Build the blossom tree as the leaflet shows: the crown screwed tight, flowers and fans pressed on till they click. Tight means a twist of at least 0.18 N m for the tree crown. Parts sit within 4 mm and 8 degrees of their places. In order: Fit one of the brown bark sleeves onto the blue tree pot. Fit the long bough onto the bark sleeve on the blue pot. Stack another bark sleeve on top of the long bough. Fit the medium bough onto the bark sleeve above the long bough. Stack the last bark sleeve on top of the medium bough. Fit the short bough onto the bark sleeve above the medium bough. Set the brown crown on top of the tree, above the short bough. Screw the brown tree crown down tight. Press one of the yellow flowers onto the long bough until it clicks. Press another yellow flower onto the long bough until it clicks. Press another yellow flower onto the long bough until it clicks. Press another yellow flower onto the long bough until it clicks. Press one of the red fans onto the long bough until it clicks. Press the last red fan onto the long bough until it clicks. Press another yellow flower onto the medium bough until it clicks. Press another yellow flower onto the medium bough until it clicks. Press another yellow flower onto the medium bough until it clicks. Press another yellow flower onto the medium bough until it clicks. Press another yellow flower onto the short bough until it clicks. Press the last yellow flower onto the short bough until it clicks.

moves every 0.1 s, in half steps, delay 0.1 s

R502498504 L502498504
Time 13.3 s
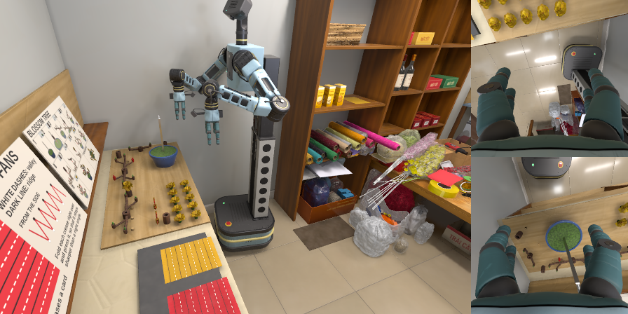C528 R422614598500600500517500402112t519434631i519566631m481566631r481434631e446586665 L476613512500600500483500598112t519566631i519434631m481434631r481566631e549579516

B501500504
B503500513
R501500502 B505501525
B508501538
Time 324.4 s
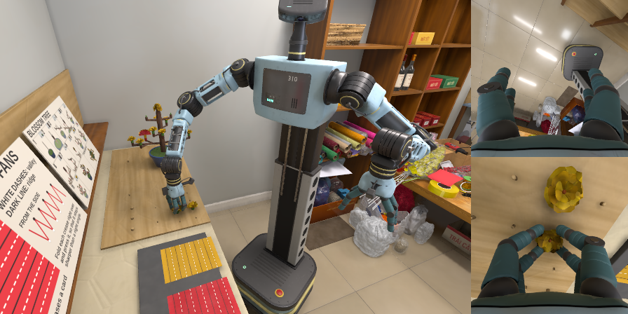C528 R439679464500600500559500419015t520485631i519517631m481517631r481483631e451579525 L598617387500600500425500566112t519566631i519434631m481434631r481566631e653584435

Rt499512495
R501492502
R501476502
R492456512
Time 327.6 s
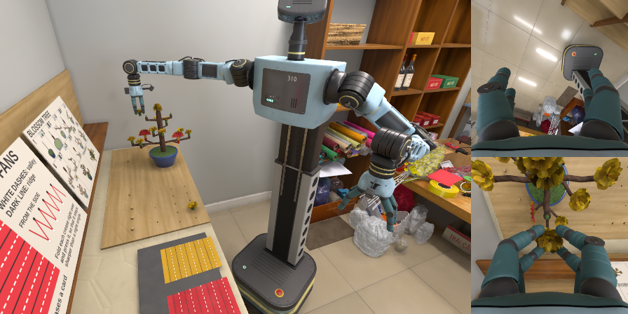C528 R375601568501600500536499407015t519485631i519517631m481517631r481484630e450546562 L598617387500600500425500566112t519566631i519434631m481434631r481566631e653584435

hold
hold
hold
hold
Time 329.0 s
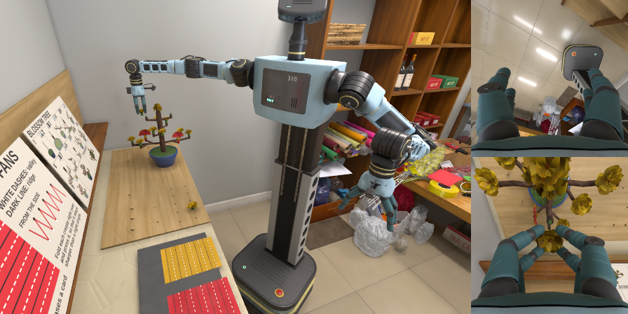C528 R376600569500600500536500407015t519485631i519517631m481517631r481484630e453544565 L598617387500600500425500566112t519566631i519434631m481434631r481566631e653584435

R515496504
R515496504
R515496504
R515498504
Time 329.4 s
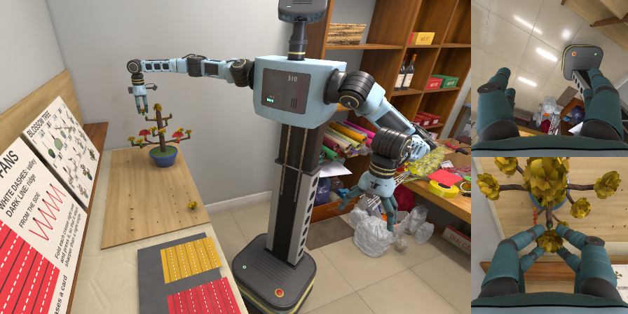C528 R378600570500600500536500407015t519485631i519517631m481517631r481484630e455543568 L598617387500600500425500566112t519566631i519434631m481434631r481566631e653584435

R515500504
R514504503
R510508502
R505510502
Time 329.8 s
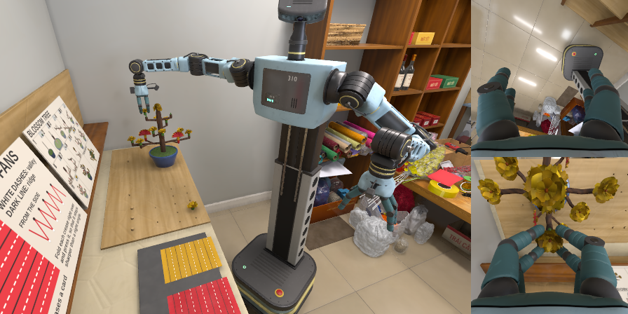C528 R380600570500600500536500407015t519485631i519517631m481517631r481484630e457541570 L598617387500600500425500566112t519566631i519434631m481434631r481566631e653584435

R503512501
R503512501
R502512499
R502510499
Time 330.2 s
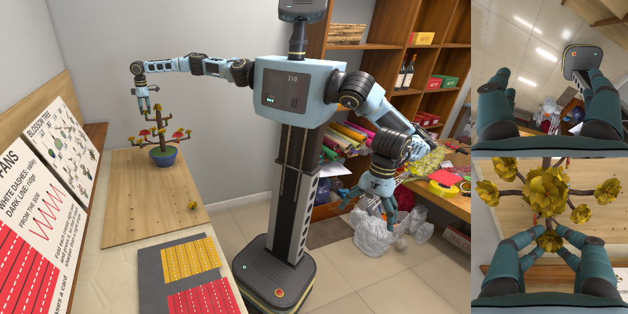C528 R381603570501600500536500407015t519485631i519517631m481517631r481484630e457541570 L598617387500600500425500566112t519566631i519434631m481434631r481566631e653584435

R502506499
R502504499
hold
R500500500
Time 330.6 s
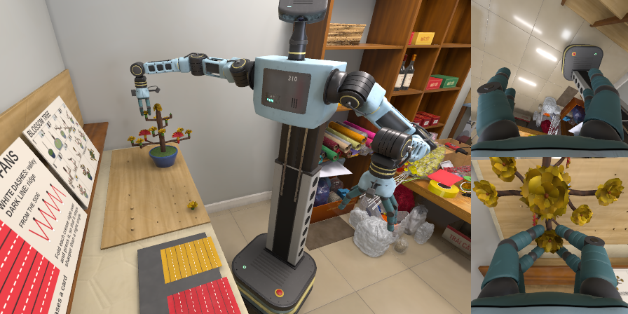C528 R381604570500600500536500407015t519485631i519516631m481517631r481484630e457542570 L598617387500600500425500566112t519566631i519434631m481434631r481566631e653584435

hold
hold
R502500499
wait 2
Rt499511496i501485493m501482492r501514495
Rt499505498i501492497m501491497r501507498
Rt500499500i500501500m500501500r500499500
Rt500498500i500502500m500502500r500498500
Rt500496500i500504500m500504500r500496500
Rt499487500i500512500m500512500r500488500
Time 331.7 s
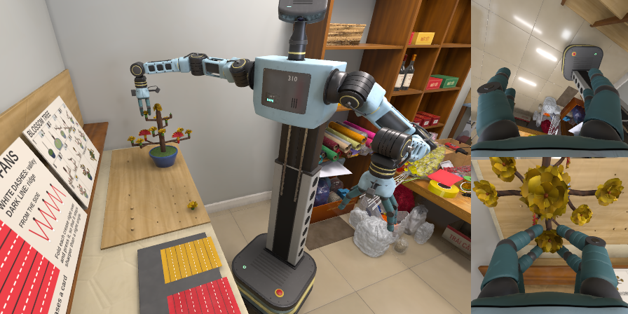C528 R381604570500600500536500407019t519483631i519518631m481519631r481481631e457541570 L598617387500600500425500566112t519566631i519434631m481434631r481566631e653584435

Rt499484500i500515500m500515500r500485500
R502498499t499489500i500510500m500509500r500490500
Rt500497500i500504500m500503500r500497500
hold
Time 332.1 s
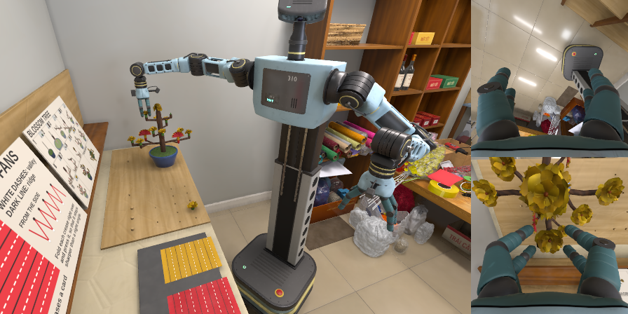C528 R381604570501600500536500407046t518468631i519531631m481531631r481469631e457542570 L598617387500600500425500566112t519566631i519434631m481434631r481566631e653584435

Ri500499500
Rt500501500
hold
R503488501
R503472501
R505446498498504501500
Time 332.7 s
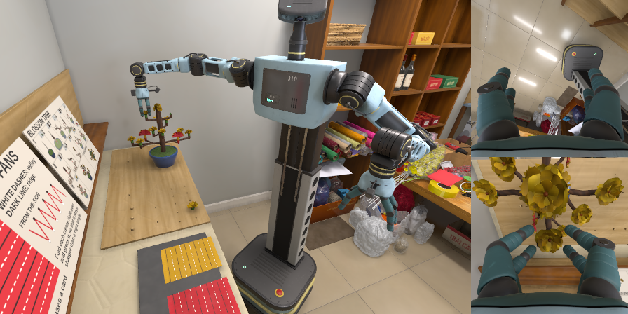C528 R381603570501600500536500407044t519470631i519530631m481530631r481470631e457541570 L598617387500600500425500566112t519566631i519434631m481434631r481566631e653584435

R508420492500506500500
R524416470500514500500
R546430441500520500500
R567464414500528500500
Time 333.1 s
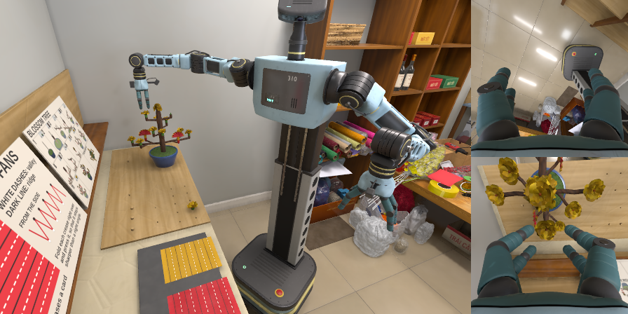C528 R382591568500600500532500405044t519470631i519530631m481530631r481470631e458540572 L598617387500600500425500566112t519566631i519434631m481434631r481566631e653584435

R580500399500532500500
R585530395497536499500
R583550396497538497500
R580560399497540497500
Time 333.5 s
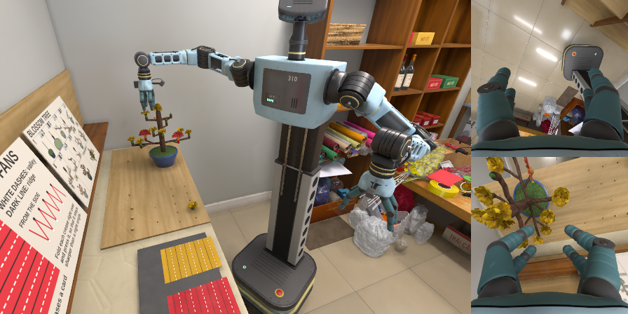C528 R394591552499600501514501401044t519470631i519530631m481530631r481470631e465534578 L598617387500600500425500566112t519566631i519434631m481434631r481566631e653584435

R576564404497542497500
R573566407497542499500
R572568410497544499500
R570570410497544499500
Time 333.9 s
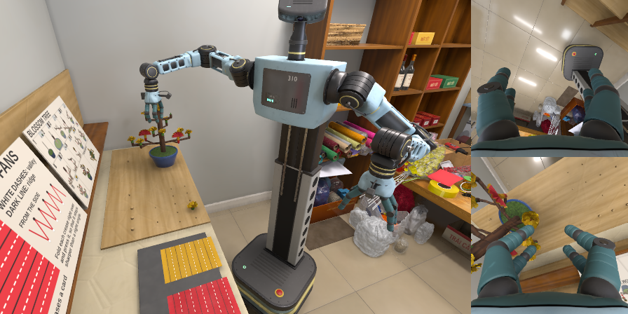C528 R406602536499600501490501400044t519470631i519530631m481530631r481470631e467533580 L598617387500600500425500566112t519566631i519434631m481434631r481566631e653584435

R569570413497546497500
R567572414497546499500
R566572416499546498500
R564574417499544498500
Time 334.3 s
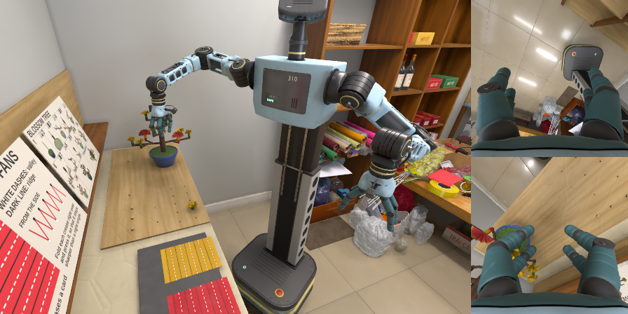C528 R416614521500600500465500406044t519470631i519530631m481530631r481470631e464535577 L598617387500600500425500566112t519566631i519434631m481434631r481566631e653584435

R562574418497544499500
R562574418498544501500
R563576420498544501500
R563578420498544501500
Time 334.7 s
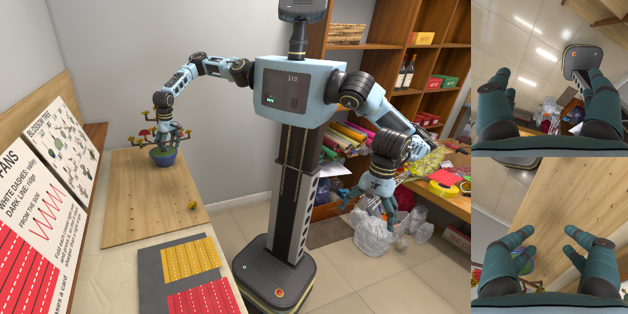C528 R426626507500600500442500418044t519470631i519530631m481530631r481470631e458541572 L598617387500600500425500566112t519566631i519434631m481434631r481566631e653584435

R565580419498544501500
R564580417498542501500
R564582417500542500500e470566430
R564586417500540500500e475572424
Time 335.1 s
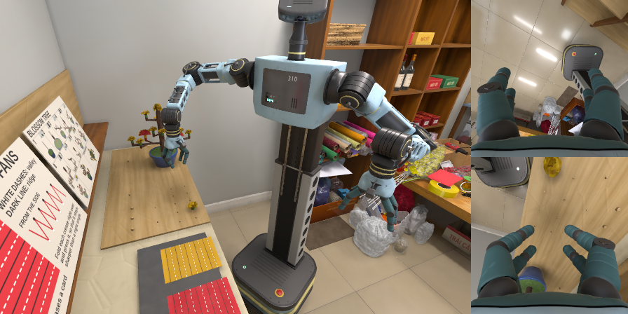C528 R437640493500600500424500435044t519470631i519530631m481530631r481470631e451551562 L598617387500600500425500566112t519566631i519434631m481434631r481566631e653584435

R564588417498538501500
R565592419498534501500
R565594419498532501500
R556592429498528501500
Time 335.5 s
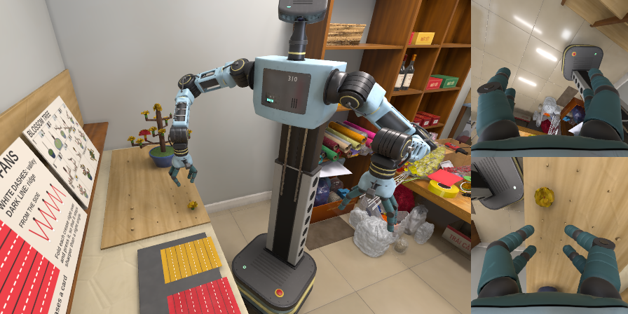C528 R447655479500600500412501453044t519470631i519530631m481530631r481470631e448564549 L598617387500600500425500566112t519566631i519434631m481434631r481566631e653584435

R543584444498522501500
R529562466
R515534485498506501500
hold
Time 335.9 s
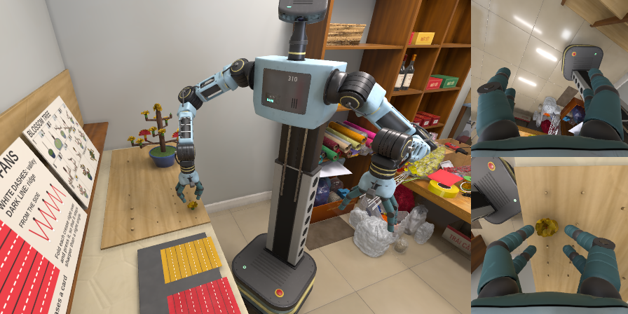C528 R454668470501600500407501464044t519470631i519530631m481530631r481470631e450576537 L598617387500600500425500566112t519566631i519434631m481434631r481566631e653584435

R501502502
hold
hold
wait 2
R498500501
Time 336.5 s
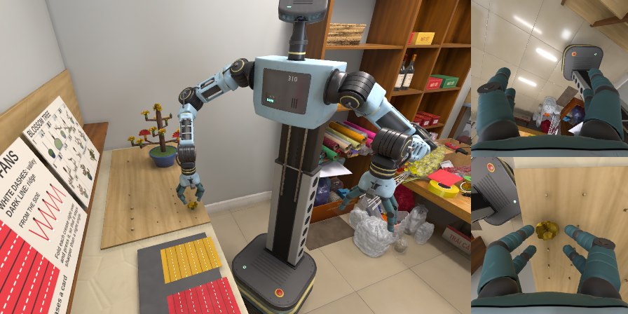C528 R454669469500600500407500464044t519470631i519530631m481530631r481470631e450577536 L598617387500600500425500566112t519566631i519434631m481434631r481566631e653584435

hold
hold
hold
R501502502t500502500i500499500m500499500r500501500
R506516504t500505500i500495500m500495500r500505500
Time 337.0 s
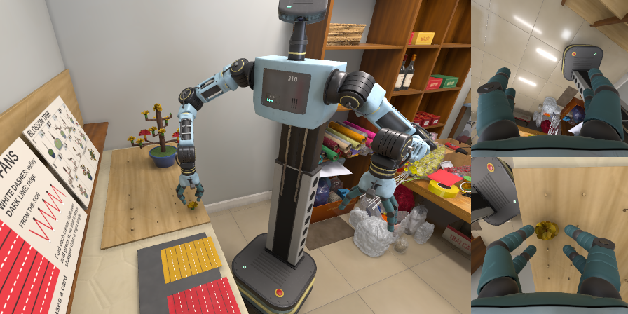C528 R454669469500600500407500464044t519470631i519530631m481530631r481470631e450577536 L598617387500600500425500566112t519566631i519434631m481434631r481566631e653584435

R510532509t500505500
R510544507501500502500t500506500i500495500m500495500r500505500
R507546506t500506500i500495500m500495500r500505500
R503538503t500506500i500495500m500495500r500505500
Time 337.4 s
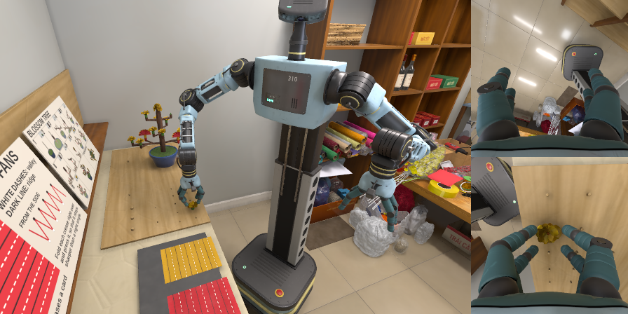C528 R455673470500600500407500464034t519475631i519526631m481526631r481474631e451579535 L598617387500600500425500566112t519566631i519434631m481434631r481566631e653584435

R501526502t500506500i500496500m500495500r500505500
Rt500506500i500496500m500495500r500504500
Rt500506500i500496500m500495500r500505500
Rt500501500i500496500m500495500
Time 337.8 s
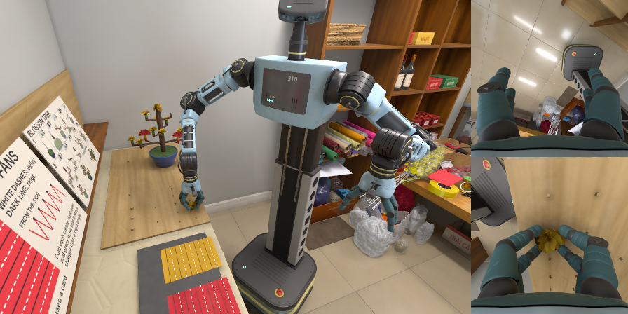C528 R455679470500600500407500464022t519482631i519521631m481521631r481479631e452581534 L598617387500600500425500566112t519566631i519434631m481434631r481566631e653584435

R501500502i500496500m500500499r500505500
Rt500504498i500497499m500495498r500503499
Rt500510497i500491497m500488496r500510497
Rt500514495i500485494m500482493r500516493
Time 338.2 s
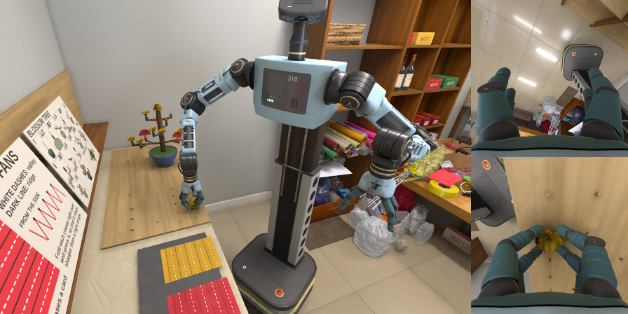C528 R455679470500600500407500464018t519483631i519518631m481520631r481482631e452581534 L598617387500600500425500566112t519566631i519434631m481434631r481566631e653584435

Ri500483493m500481493r500517493
hold
hold
R501484502
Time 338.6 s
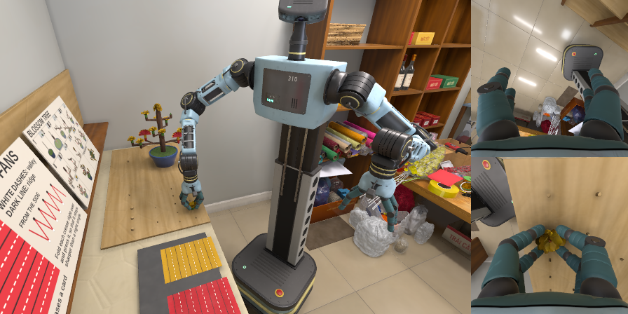C528 R455679470500600500407500464014t519486631i519517630m481518631r481484630e453582534 L598617387500600500425500566112t519566631i519434631m481434631r481566631e653584435

R500466504e489480509
R498438510500504500500e482464523
R495416519500508500500
R489396535500514500500
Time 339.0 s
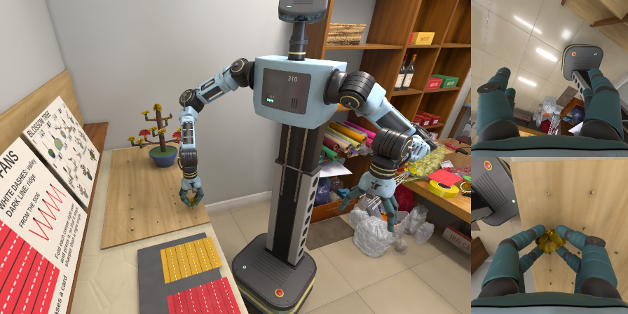C528 R455673471499600500406499465014t519486631i519517630m481518631r481484630e451579535 L598617387500600500425500566112t519566631i519434631m481434631r481566631e653584435

R482388554499518498500
R477388571499522498500
R472392585501524497500
R469400594502526499500
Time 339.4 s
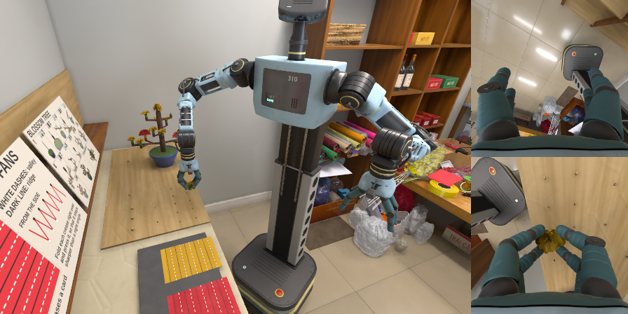C528 R452655479499600499403499475014t519486631i519517630m481518631r481484630e449568547 L598617387500600500425500566112t519566631i519434631m481434631r481566631e653584435

R468406601502528499500
R465412605502530499500
R465416609502530499500
R464420612502532499500
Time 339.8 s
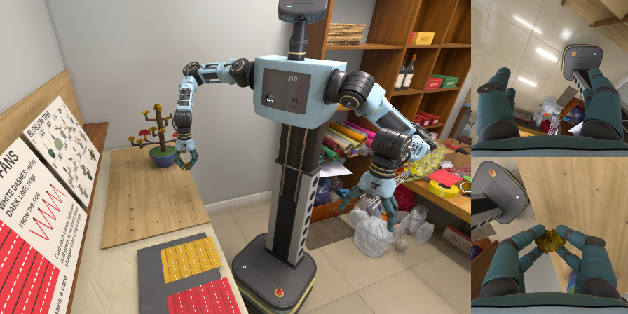C528 R446639496499600499400499491014t519486631i519517630m481518631r481484630e452552563 L598617387500600500425500566112t519566631i519434631m481434631r481566631e653584435

R462424613502532499500
R462426613501534497500e576412569
R461430615501534497500
R462432617499534498500
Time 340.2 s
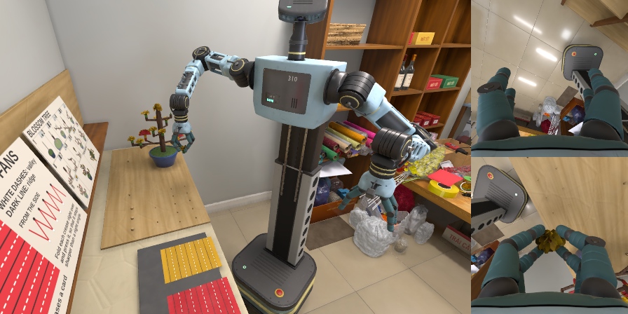C528 R440626514500600500400500509014t519486631i519517630m481518631r481484630e462535575 L598617387500600500425500566112t519566631i519434631m481434631r481566631e653584435

R460436618502534499500
R458438619500534500500
R458440619502534499500
R459442621500532500500
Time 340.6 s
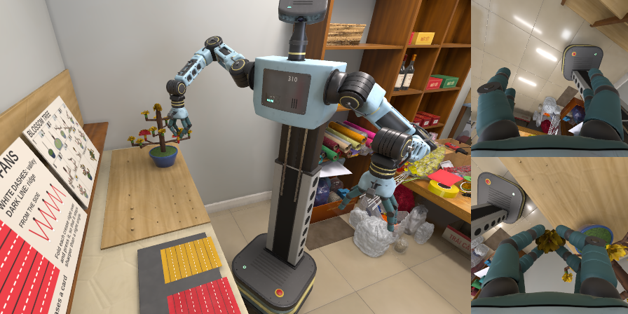C528 R434616534500600499404500528014t519486631i519517630m481518631r481484630e476524583 L598617387500600500425500566112t519566631i519434631m481434631r481566631e653584435

R459444621502530499500e559480520
R458446623502530499500
R456448624502530499500
R456454624500528500500
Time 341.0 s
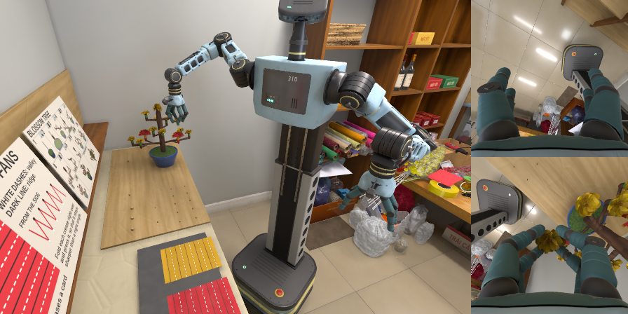C528 R427606554500600499411501545014t519486631i519517630m481518631r481484630e487520587 L598617387500600500425500566112t519566631i519434631m481434631r481566631e653584435

R454456625501524502500
R452462626503522501500
R453470623503520501500
R459492601502516499500
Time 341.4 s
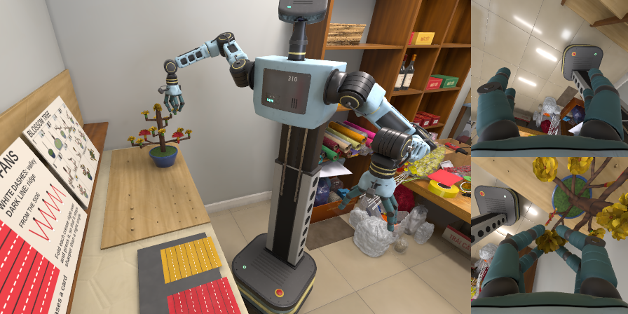C528 R419599575500600499418501557014t519486631i519517630m481518631r481484630e491519588 L598617387500600500425500566112t519566631i519434631m481434631r481566631e653584435

R465510574502512499500
R477516543
hold
hold
